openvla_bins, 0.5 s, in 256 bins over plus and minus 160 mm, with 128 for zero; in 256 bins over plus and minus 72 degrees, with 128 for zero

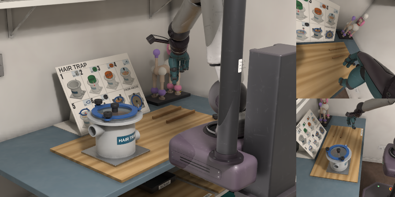R 101 -73 1730, 0 96 28, 7 -28 96, 42, tips 15 18 124, 23 75 125, 6 75 125, -10 41 66, -21 39 60. Base. Camera 685, 0 -96 -29

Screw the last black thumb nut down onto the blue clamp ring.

159 119 159 129 100 119 109 128 128 128 128 128 128 128 128 128 128 128 128 128 128 128 128 128 128
